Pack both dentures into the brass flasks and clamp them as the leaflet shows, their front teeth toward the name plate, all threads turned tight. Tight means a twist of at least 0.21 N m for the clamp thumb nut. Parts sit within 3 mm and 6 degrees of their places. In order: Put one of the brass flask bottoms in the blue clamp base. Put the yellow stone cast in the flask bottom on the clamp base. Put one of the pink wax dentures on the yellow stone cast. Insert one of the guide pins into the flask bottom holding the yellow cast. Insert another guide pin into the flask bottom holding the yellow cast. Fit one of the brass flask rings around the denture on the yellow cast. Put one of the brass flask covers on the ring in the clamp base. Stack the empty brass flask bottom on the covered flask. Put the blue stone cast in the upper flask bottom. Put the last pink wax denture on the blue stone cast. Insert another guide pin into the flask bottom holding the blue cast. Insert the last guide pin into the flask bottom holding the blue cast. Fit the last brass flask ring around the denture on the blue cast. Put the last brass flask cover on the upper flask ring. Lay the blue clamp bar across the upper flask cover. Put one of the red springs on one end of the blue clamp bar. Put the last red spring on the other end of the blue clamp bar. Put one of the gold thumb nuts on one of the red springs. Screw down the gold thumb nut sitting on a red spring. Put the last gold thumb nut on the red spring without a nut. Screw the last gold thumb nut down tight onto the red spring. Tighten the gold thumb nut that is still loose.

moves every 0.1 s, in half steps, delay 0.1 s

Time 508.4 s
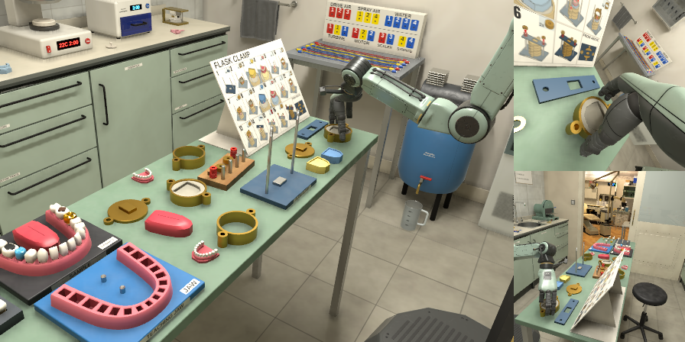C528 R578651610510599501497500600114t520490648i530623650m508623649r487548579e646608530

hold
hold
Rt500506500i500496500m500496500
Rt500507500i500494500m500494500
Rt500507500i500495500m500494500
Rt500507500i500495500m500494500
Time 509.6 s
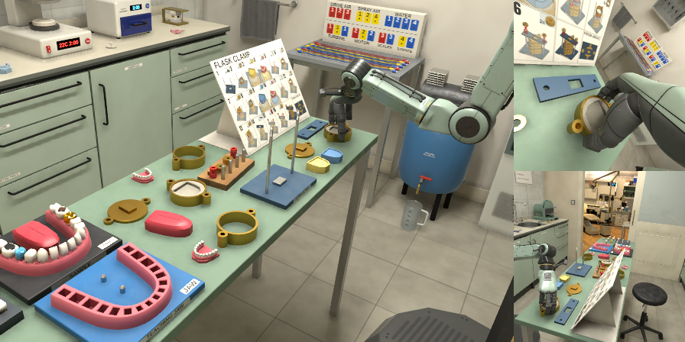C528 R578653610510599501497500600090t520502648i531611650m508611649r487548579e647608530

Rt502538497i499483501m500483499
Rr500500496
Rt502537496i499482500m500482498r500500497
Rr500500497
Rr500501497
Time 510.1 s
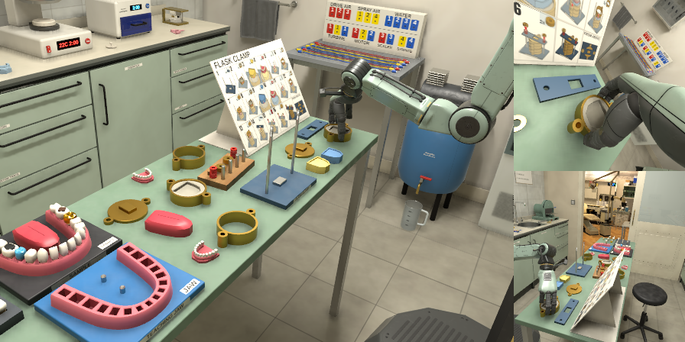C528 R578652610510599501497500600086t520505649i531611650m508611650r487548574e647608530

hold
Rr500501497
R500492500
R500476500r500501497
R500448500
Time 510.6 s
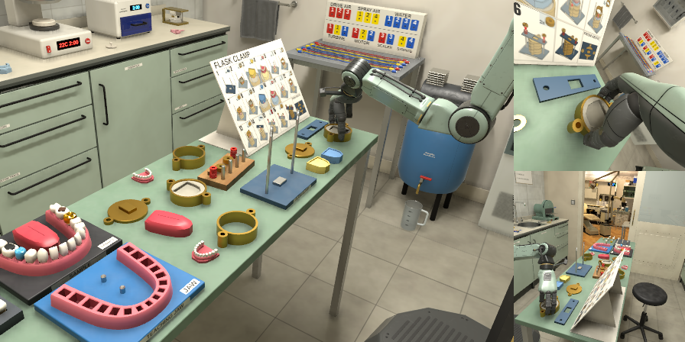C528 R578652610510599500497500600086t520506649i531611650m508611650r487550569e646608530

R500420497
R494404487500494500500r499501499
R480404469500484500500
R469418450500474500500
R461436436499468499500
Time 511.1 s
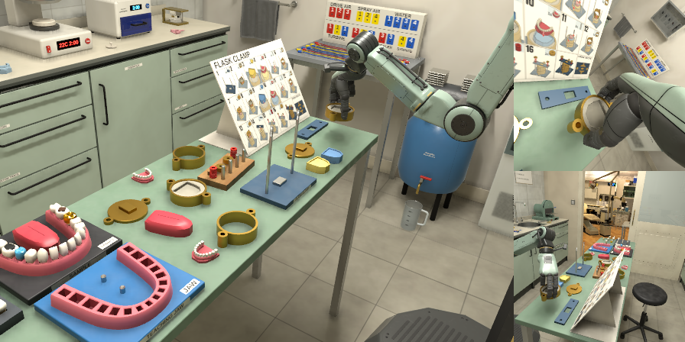C528 R575630606510600502489499599086t520506649i531611650m508611650r486551567e644607531

R457450428499466499500
R457454425500464500500
R457456425500462500500
R456458427499462501500
R456458427499464501500
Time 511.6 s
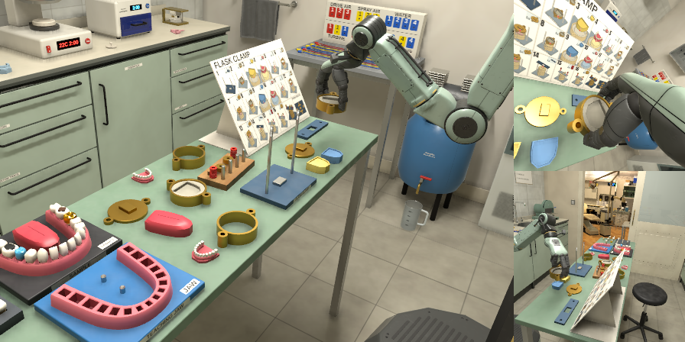C528 R565618588509599505459499591086t520506649i531611650m508611650r486551567e642607528

R456456427499464501500
R456454427497464500500
R457456425499464499500
R459456427500464500500
R457456428499464501500
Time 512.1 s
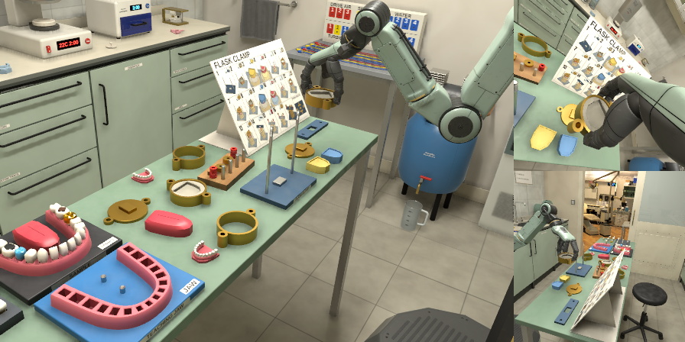C528 R553607568508599508431500572086t520506649i531611650m508611650r486551567e635606526

R456456427499464501500
R457458428499464501500
R457464428499464501500
R457472428497464500500
R459482427497464500500
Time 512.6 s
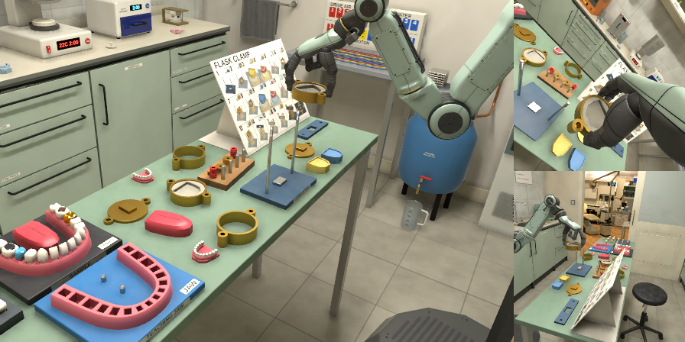C528 R541597548504599510410499544086t520506649i531611650m508611650r486551567e626603523

R459490427499464501500
R457496428499464501500
R457502428499464501500
R461522436499466501500
R469552447499472501500
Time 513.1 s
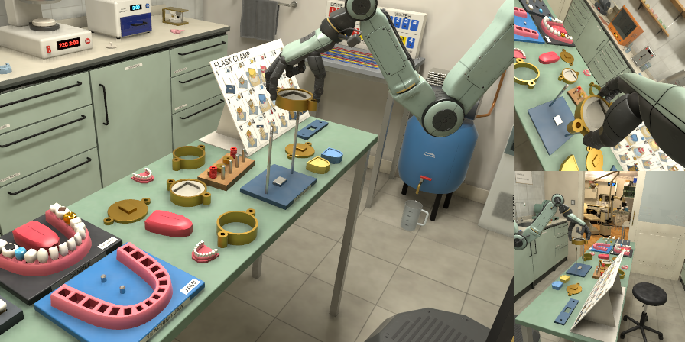C528 R528596526501599511400500507086t520506649i531611650m508611650r486551567e619600520

R479580465499482501500
R491596484499492501500
R500604497
R503606503
R503604503
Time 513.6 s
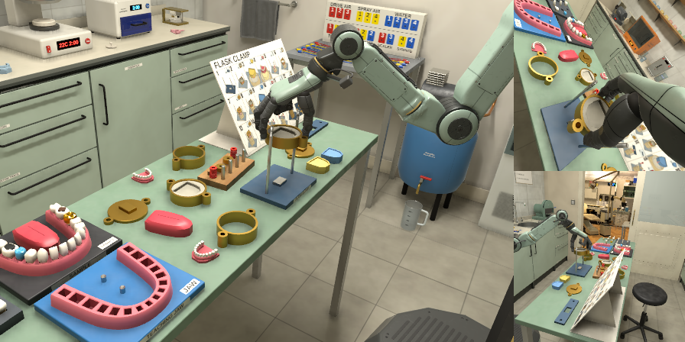C528 R524620519500599510400500496086t520506649i531611650m508611650r486551567e628604518

R503600503
R501582501
R501558501
R503532503
R503512503t502536496i498481500
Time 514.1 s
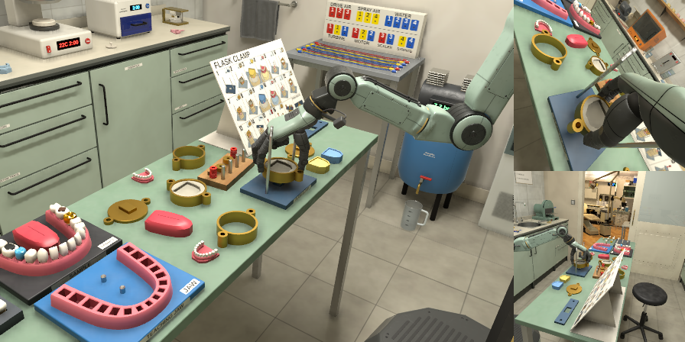C528 R524642519500599510400500496086t520506649i531611650m508611650r486551567e637607517

hold
hold
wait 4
R501498499
R501502499500498500500
R501504501
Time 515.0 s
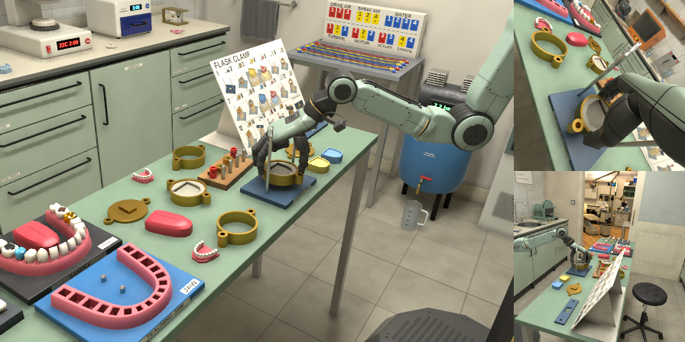C528 R524644520499599510400500496086t520505649i531611650m508610650r486551567e638607517

R501504501500498500500
R501504501
R501504501
R501502499
R501500499
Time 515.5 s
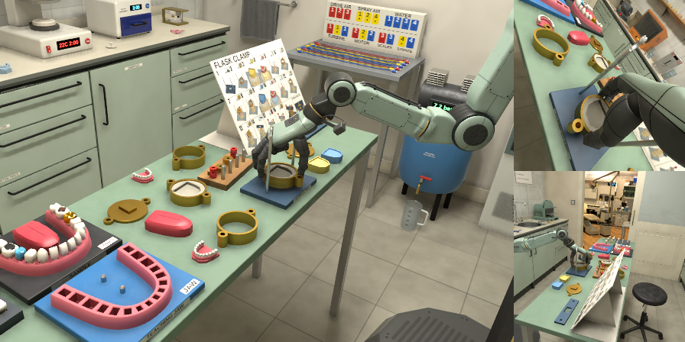C528 R524646520499599510400500495086t520505649i531611650m508610650r486551567e638607518

R500500500
R500502500
R500502500
R501504499
R501506499
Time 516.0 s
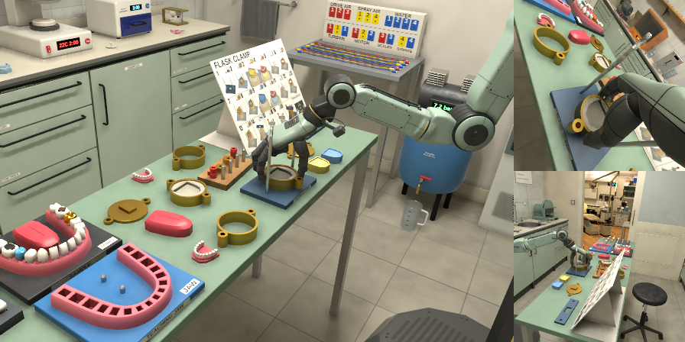C528 R524647520499599510400500495086t520505649i531610650m508610650r486551567e639607517

hold
R501498501
hold
R500498500
hold
hold
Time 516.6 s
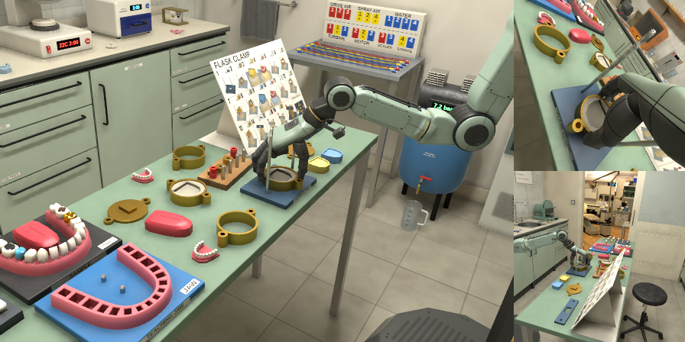C528 R524648520499599510400500495086t520505649i531610650m508610650r486551567e639607517

Rt500518500i499490501m500491500
Rt500499500i500499500m500499500
Ri500501500m500501500
hold
Rt500501500i500501500m500501500
R503498500t500501500i500501500m500501500
R500486500t500496500i500505500m500505500r500500501
R500474500t500489500i500506500m500509500r500498506
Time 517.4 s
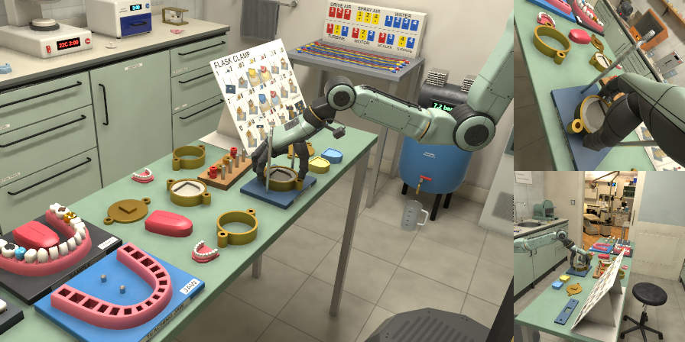C528 R524648520499599510400500495091t520503649i531613650m508613650r486551567e639607517

R500468500i500506501m500509500r501497508
R500472500t499495500i500505500m500504500r501497508
R500484500i500501500m500499500r500499506
Ri500500499r500500504
Ri500505498
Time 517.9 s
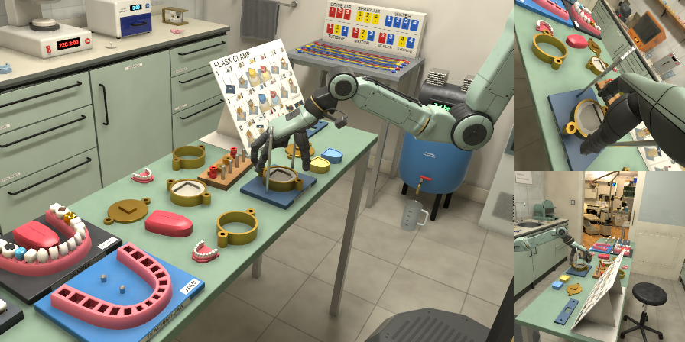C528 R524641520499599510400500495110t520492649i531621651m508622650r487548576e638607518

hold
R500496500t500502500i500505498m500498500r500500501
R501480501t500505500i500500499m500495500
R503460503500502500500t500508500i500497499m500492500
R507432507500504500500t500510500i501495498m500490500
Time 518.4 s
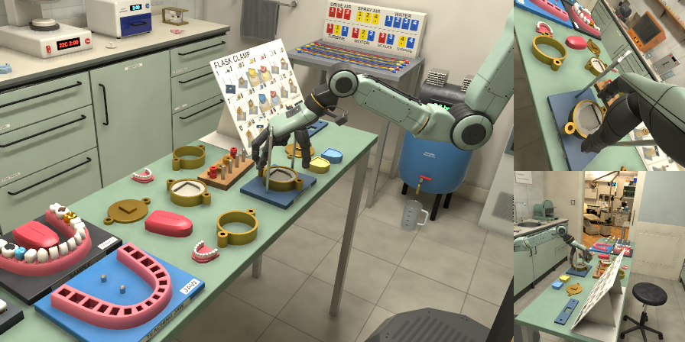C528 R524638520499599510400500495101t519496649i530615652m508617650r487548580e637607518

R512412511500508500500t500510500m500490500
R517406517500512500500t500509500i500495499m500495500
R524408524499518499500t500504500i500493500m500495500
R535416533499526499500t500503500i500495500m500495500
R543428542499530499500i500496500
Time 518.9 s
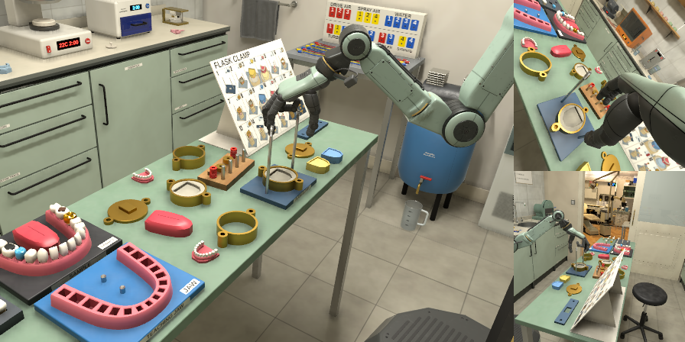C528 R529615525500600509400499507078t520509649i531606650m508605650r487548580e632605518

R548448548499534499500t500501500i500499500m500499500
R550472550499536499500t500509500i500495500m500496499r500501498
R552502550499538499500t500501500i500497500m500499500r500501500
R551528548499538499500t500504500i500497500m500498500
R547560547500534497500t500496500i500501500m500502501r500499501
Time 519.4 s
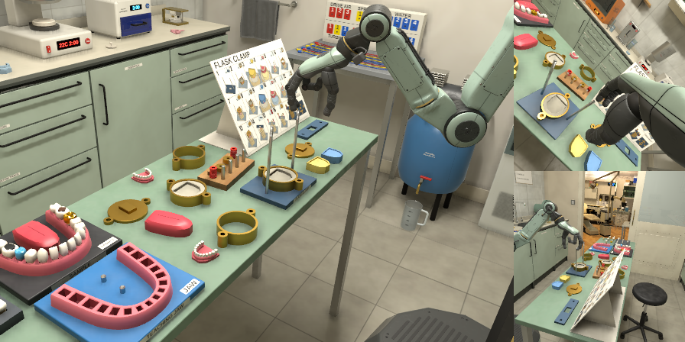C528 R543607538502600507408499539068t519514649i531601650m508600650r487549579e634606519

R543584542501530499500i500501500
R536596535500526500500
R528600526500520500500
R520600520500514500500
R516594515501510501500
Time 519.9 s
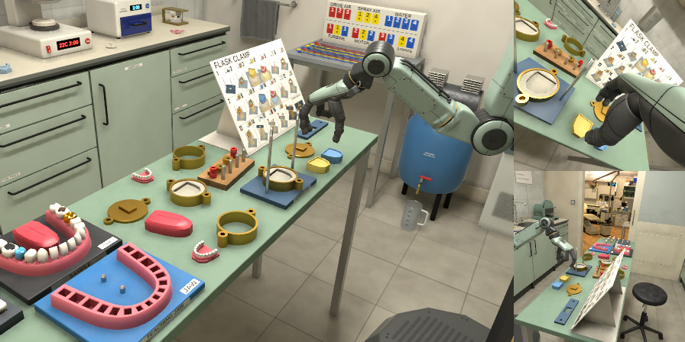C528 R553631547505600505421500561072t519511649i531602650m508602650r487548580e653610518

R509572510501508501500
R505546506
R503522503500502500500
hold
R500500500
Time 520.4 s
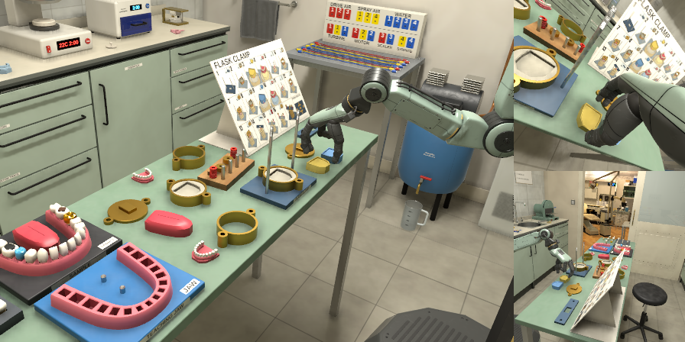C528 R555645549505600505424500565072t519511649i531602650m508602650r487548580e660610517

hold
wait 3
R499514499
R499530499
R501532499
R501524499
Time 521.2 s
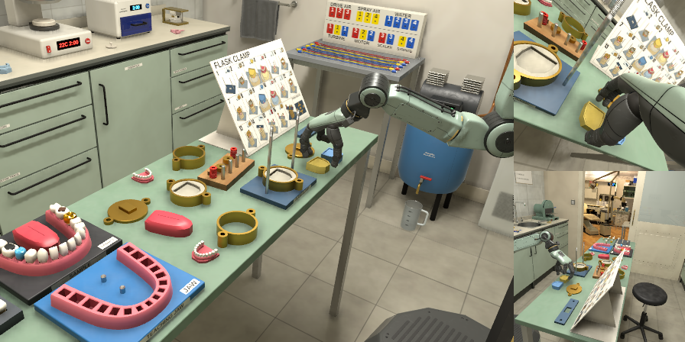C528 R555649549505600505424500565072t519511649i531602650m508602650r487548580e661611517

R500514500
hold
R500500500
hold
Rt500501500i500498500m500498500
Rt500504500i500495500m500495500
Rm500495500
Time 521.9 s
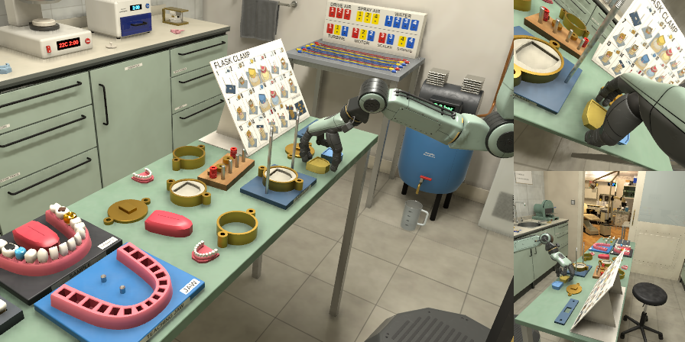C528 R555652549505600505424500565072t519511649i531602650m508601650r487548580e662611517

Rt500504500i500495500m500494500
Rt500504500i500495500m500494500
Rt500504500i500495500m500494500
Rt500504500i500495500m500494500
Rt500504500i500495500m500494500
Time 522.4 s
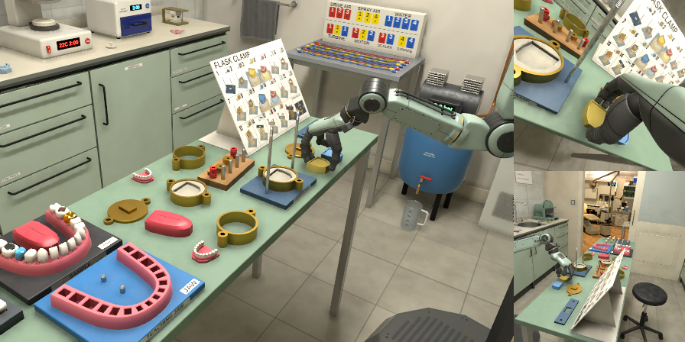C528 R555652549505600505424500565057t520517649i531593650m508592650r487548580e662611517

Rt500499500i500495500m500499499
Ri500499500
Rt500508499i500498500m500495499r500500499
Rt501517498i499495499m500491498r500500497
Rt501522496i499491498m500489497r500500496
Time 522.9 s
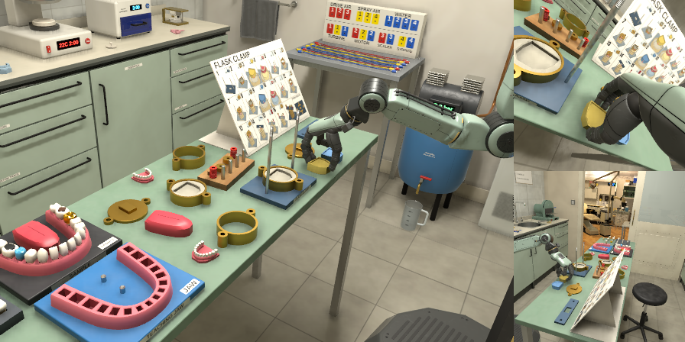C528 R555652549505600505424500565053t520517649i531589650m508589650r487548579e662611517

Rt501520497r500500496
Rt501521496i499490498m500488497r500500497
Rr500500497
Rr500501497
R500496500
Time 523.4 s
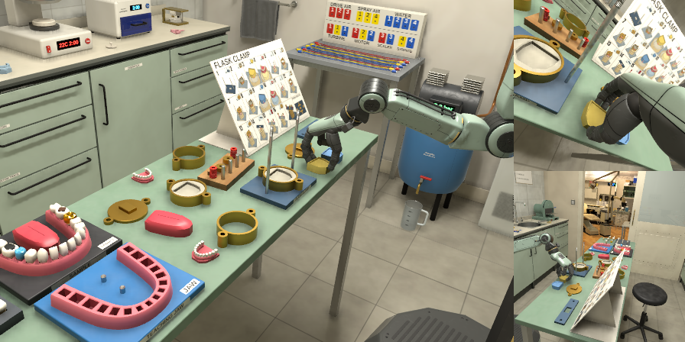C528 R555652549505600505424500565050t520520649i530588650m508588650r487548574e662611517

R500484500r500501497
R500464497
R500438494t501520497r500501497
R501418489500498500500
R500406479
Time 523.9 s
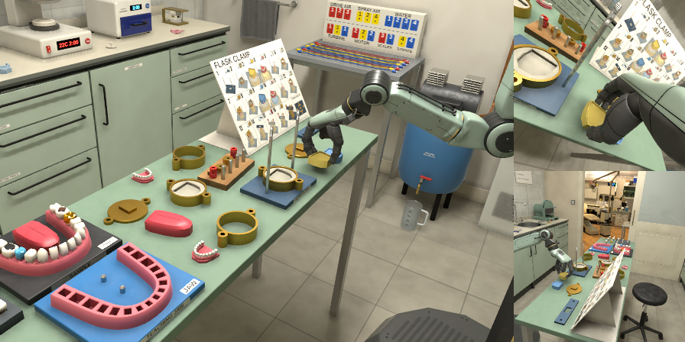C528 R555644548504600505424500565050t520519649i530588650m508588650r487550569e660611517

R499402466500498500500r500502499
R497406452500496500500
R492412440500494497500
R484418434500494497500
R471424432499494499500
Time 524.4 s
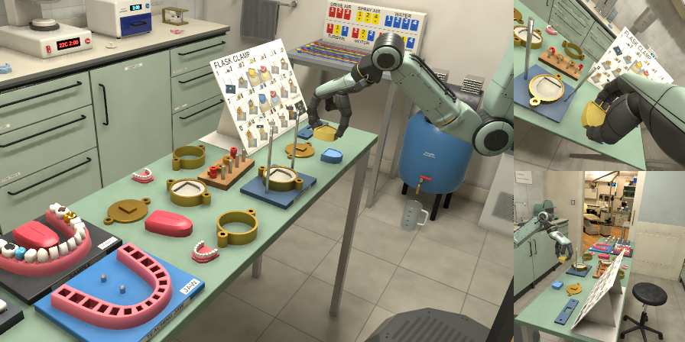C528 R555621540503600506422499563050t520519649i530588650m508588650r487552567e650610517

R454432434499492499500
R437444441499490499500
R419470454499490499500
R411500470500492500500
R422538484499494501500
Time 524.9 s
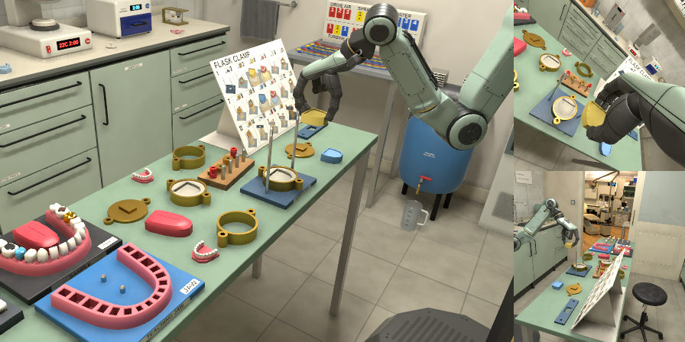C528 R540603521504600506417500556050t520519649i530588650m508588650r487552567e628604512

R438572497499494501500
R459592502
R474602504
R487602504
R494592503
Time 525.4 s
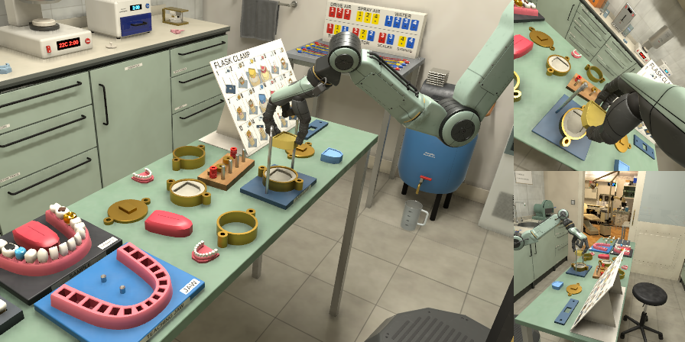C528 R524622520505600506415501553050t520519649i530588650m508588650r487552567e626603512

R499570501500498503500
R501546501
R501524501500500503500
R501508501
hold
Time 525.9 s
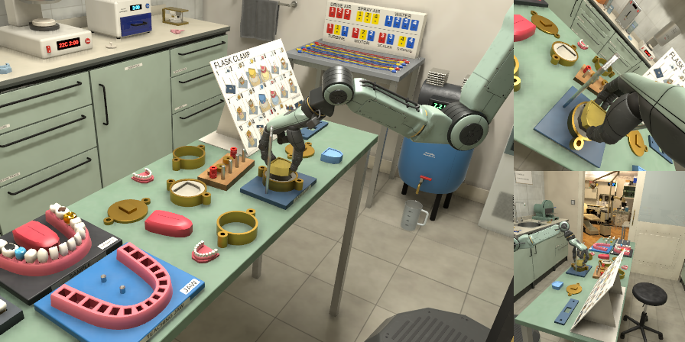C528 R523639520504600506415500552050t520519649i530588650m508588650r487552567e632605513

hold
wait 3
R500500500
R500504500
R500508500
R500508500501500499500
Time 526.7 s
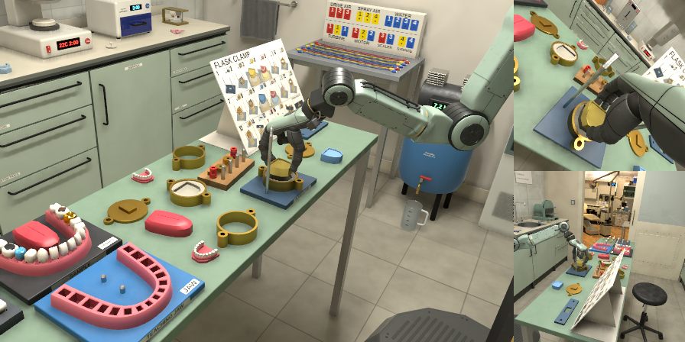C528 R523640520503600506415500552050t520519649i530588650m508588650r487552567e632605513

R500508500t500521497i500491499
R501506499
R501504499
R500504500
R500504500
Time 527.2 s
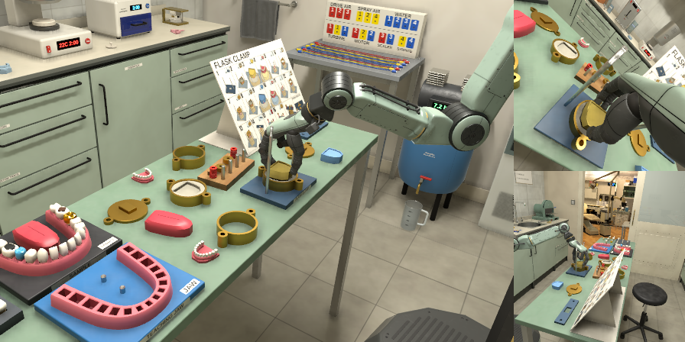C528 R523642520504600507415500552050t519519649i531588650m509588650r487552567e632605513

R500504500
R500506500
R501508501
R501508501
R500504500
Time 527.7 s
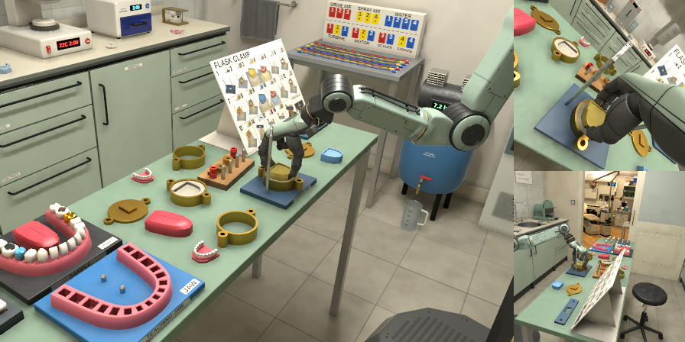C528 R523643520504600507415500552050t519519649i531588650m509588650r487552567e633605513

R500502500
Rt502521496m499488496
hold
hold
Rt501510499i499496499m500494498
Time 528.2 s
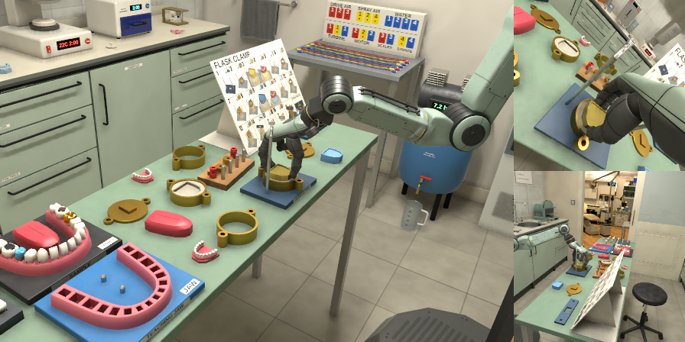C528 R523644520504600507415500552050t520519649i531588650m508587650r487552567e633605513

R501498499t499500500i500499500m501500500
Rt500499500i500501500m500501500
hold
Rt500499500i500501500m500501500
R500498500t500498500
R500490500t500494500i500505500m500505500r500500501
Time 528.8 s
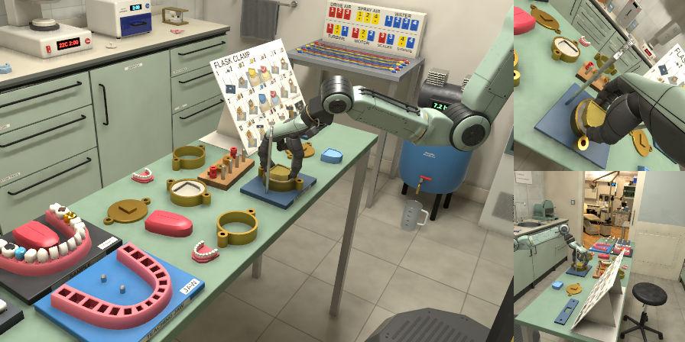C528 R523644520504600507415500552053t520518649i531590650m508590650r487552567e633606513

R500480500t500490500i500510500m500510500r500498505
R500476500t500494500i500508500m500508500r500499506
R500478500t500499500i499503500r500499506
R500488500t500503500r500499506
R500496500m499500500r500498505
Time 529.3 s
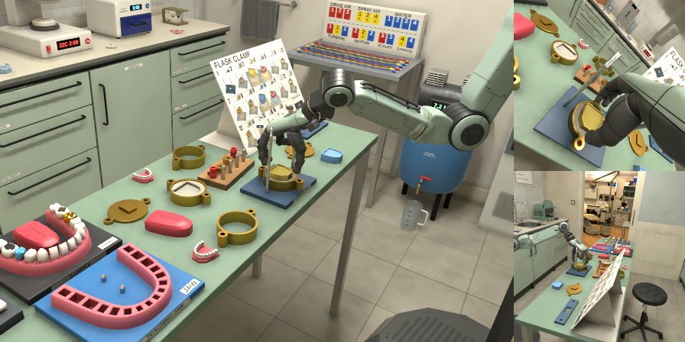C528 R524639520504600507415500552070t519510649i531599650m509599650r487551574e632605513

Rr500498504
Rr500499502
R500496500
R500482500
R500464500
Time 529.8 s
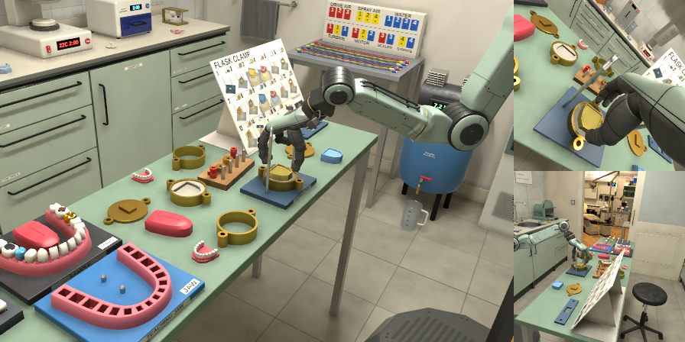C528 R524638520504600507415500552067t520513649i530599650m508599650r487548579e632605513

R500442500
R500426500
R500418500
R499416501
R500416500
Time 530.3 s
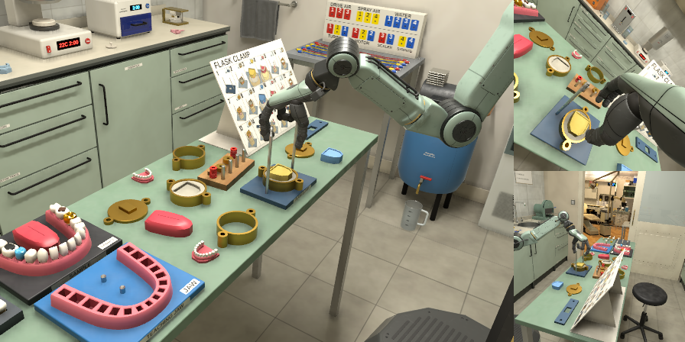C528 R524620520503600507415499552067t520513649i530599650m508599650r487548579e626603512

R500416500
R500418500
R500422500
R500438500
R499458501
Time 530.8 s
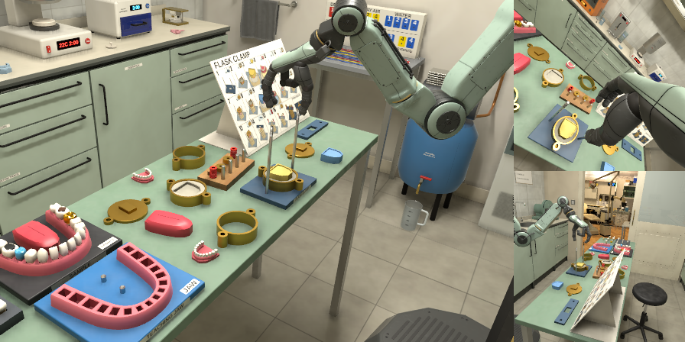C528 R524597520503600507415499552067t520513649i530599650m508599650r487548579e615598511

R499478501
hold
hold
hold
B500500502
B500500508
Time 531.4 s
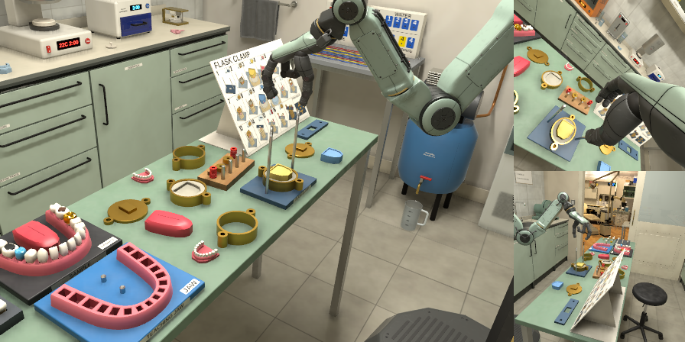C528 R523593520504600507415500552067t520513649i530599650m508599650r487548579e611595511

B500500516
B500500524
R500500497 B500500532
B500500540
B500500546
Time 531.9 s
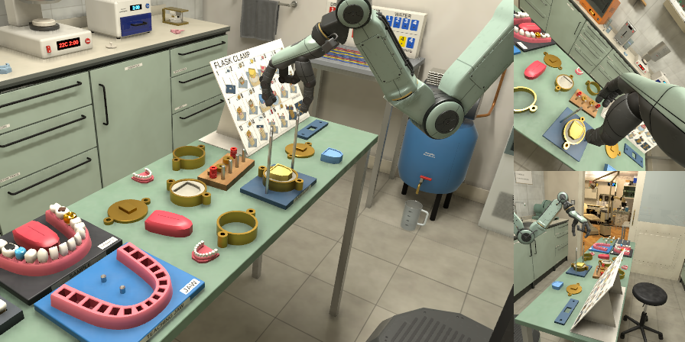C528 R523594509503600507411500546067t520513649i530599650m508599650r487548579e611595506

R501500499 B500500551
B500500556
B500500560
R500500497 B500500563
B500500564
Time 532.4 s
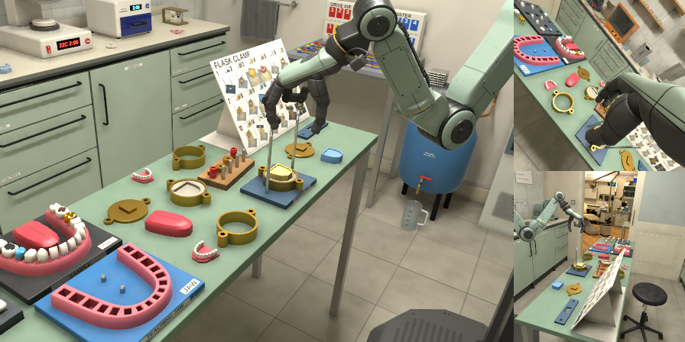C528 R525594477502600508404500527067t520513649i530599650m508599650r487548579e612595492

B500500565
B500500565
B500500564
B500500561
B500500557
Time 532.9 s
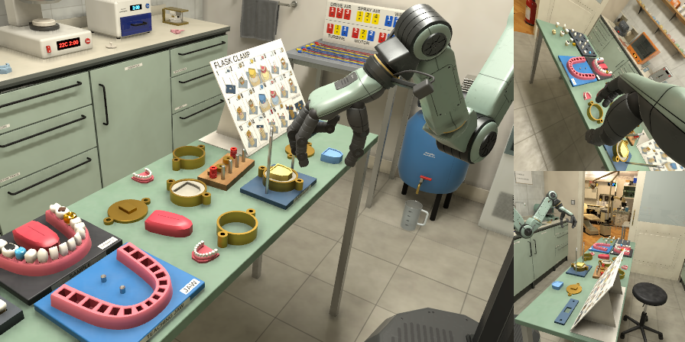C528 R538594436500600508400500500067t520513649i530599650m508599650r487548579e616595475

B500500553
B500500548
R500500503 B500500541
B500500534
B500500527
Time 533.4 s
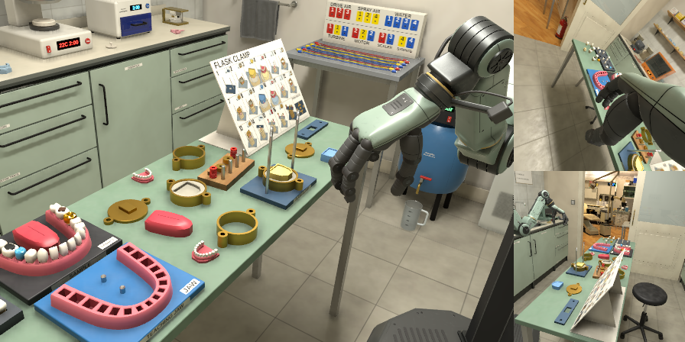C528 R552594411498600508402500481067t520513649i530599650m508599650r487548579e623595464

R499498501 B500500519
B500500511
R497500503 B502500503
B510500500
B523500499
